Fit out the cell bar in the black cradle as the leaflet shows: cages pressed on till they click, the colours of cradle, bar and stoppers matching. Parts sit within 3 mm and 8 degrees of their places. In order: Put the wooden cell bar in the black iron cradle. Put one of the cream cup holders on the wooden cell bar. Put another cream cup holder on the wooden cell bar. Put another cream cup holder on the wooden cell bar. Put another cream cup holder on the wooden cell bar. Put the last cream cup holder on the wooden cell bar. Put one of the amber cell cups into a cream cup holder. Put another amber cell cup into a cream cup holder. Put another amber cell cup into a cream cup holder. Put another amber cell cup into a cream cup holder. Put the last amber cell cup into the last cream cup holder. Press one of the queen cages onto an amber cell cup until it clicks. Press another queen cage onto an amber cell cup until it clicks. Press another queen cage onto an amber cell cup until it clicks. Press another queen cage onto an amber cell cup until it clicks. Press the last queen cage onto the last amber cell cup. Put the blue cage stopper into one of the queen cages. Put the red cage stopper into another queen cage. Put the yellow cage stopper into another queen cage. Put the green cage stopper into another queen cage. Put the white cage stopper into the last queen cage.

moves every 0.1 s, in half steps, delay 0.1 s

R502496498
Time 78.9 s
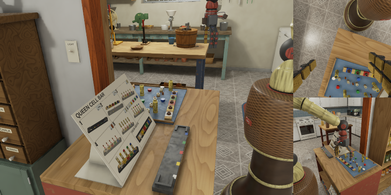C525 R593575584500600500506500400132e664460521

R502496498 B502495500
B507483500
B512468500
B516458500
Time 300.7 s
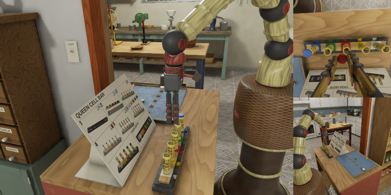C525 R526609429501600501470501405026e603494483

R503516495
R501508504
hold
R502496502
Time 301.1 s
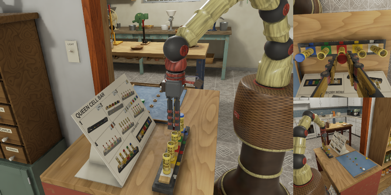C525 R526612427501600500470500405026e602495483

hold
hold
hold
hold
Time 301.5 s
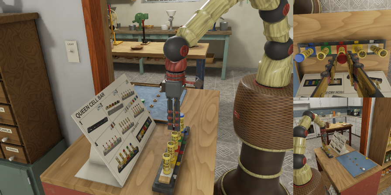C525 R526612427501600500470500405026e602495482

R503496506
R503496508
hold
hold
hold
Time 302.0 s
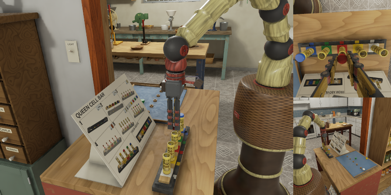C525 R526612427501600500470500405026e602495483

R500504502
R500512502
R502516502
R502516502
R502512502
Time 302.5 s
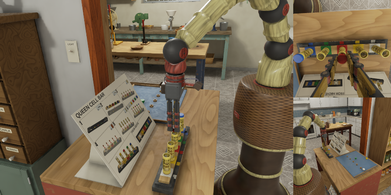C525 R526615427501600500470500405026e601496482

R503510504
R502510502
R503512504
R502508502
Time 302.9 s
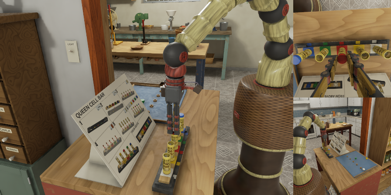C525 R526618427501600500470500405026e600498482

hold
hold
R502498502498498502510
R502498502500498500509
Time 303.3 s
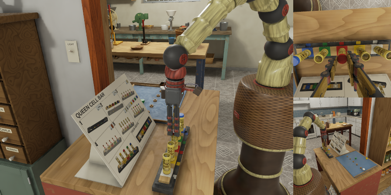C525 R526619427500600500470500405026e600498482

hold
R502498502500500500500
hold
hold
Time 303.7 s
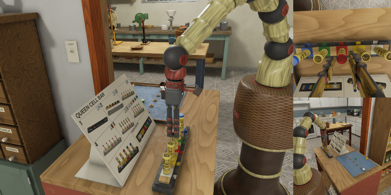C525 R526619427500600500470500404035e600498481

R503494504
R501492504
R501478506
R500464514
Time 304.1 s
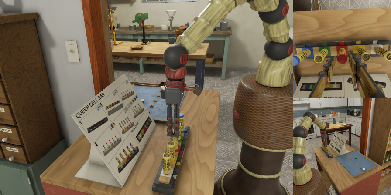C525 R526618427500600500470500404035e601497482

R498462539
R494472568
R490486595
R487496611500500500505
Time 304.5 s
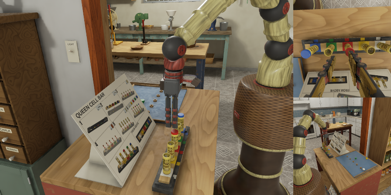C525 R524613439500600500470500404035e602492489

R486502619
R486502619
R485502618
R483502618
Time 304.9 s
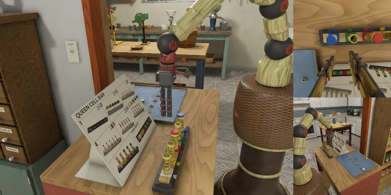C525 R521614462500600499470499404040e602488500

R481504616
R477508617
R473506615
R469506614
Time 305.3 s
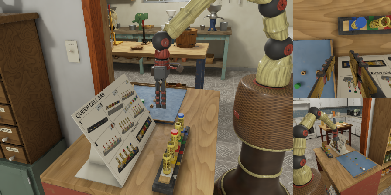C525 R516616485500600499470499404040e600487510

R466508612
R462510613
R458510612
R454510610
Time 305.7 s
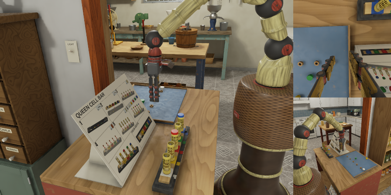C525 R508618507500600499471499404040e594490520

R451512606
R449514607
R447514605
R447514603
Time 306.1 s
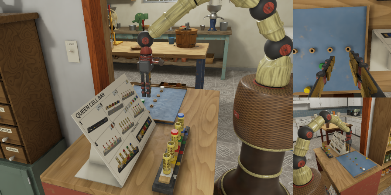C525 R497621528501600499471499404040e587497530

R445514603
R445514603
R445514601
R445514601
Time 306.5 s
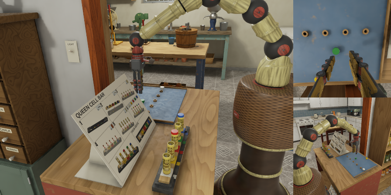C525 R485625549501600499470499404040e578507540

R445514601
R445514601
R448518597
R451522588
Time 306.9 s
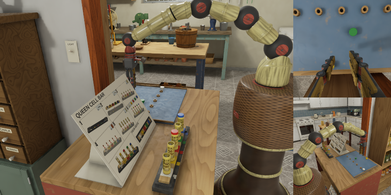C525 R472629572501600499471499404040e570521550

R464528566
R478530542
R493526517
R499516504
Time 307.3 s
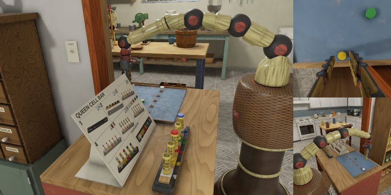C525 R468635580501600499470499404040e566533556

R502508498
hold
hold
hold
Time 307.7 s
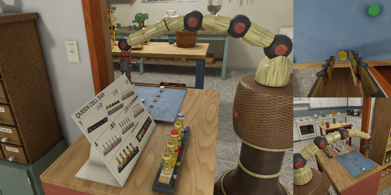C525 R467636580500600500470500404040e566534556

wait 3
R505496493
hold
R505494493
hold
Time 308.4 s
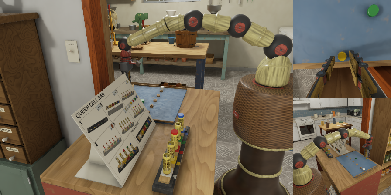C525 R468636579500600500470500404040e566534556

hold
hold
R502512500
R502526500500502500500
R504530497
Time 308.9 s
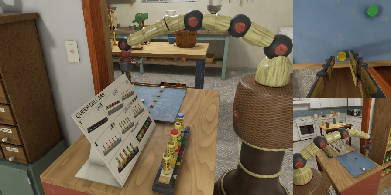C525 R468638579500600500470500404040e565536556

R502518498500502500481
R502504498500500502500
hold
hold
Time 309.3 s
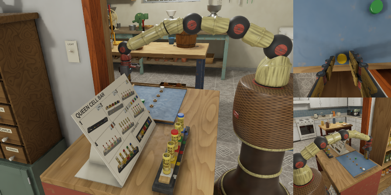C525 R467642579500600499469499405040e565537556

hold
hold
hold
hold
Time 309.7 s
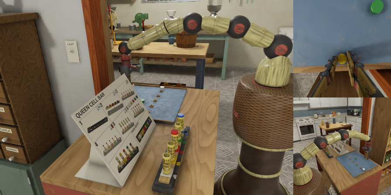C525 R467642579500600499470499405027e565537556

hold
R504496497500500500491
R504494497
R505480495
R508464489
R518454471
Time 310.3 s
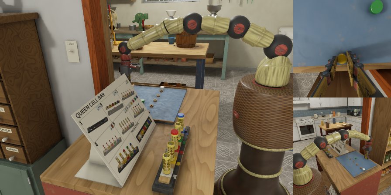C525 R468640579500600499470499405026e566534555

R533456451
R544458429
R551460411
R556464404
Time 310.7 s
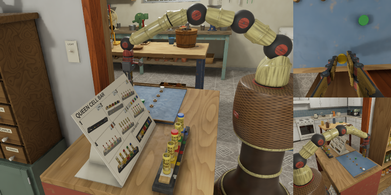C525 R474632568499600500470499405026e571519548

R558466402
R558466402
R558466402
R558466402
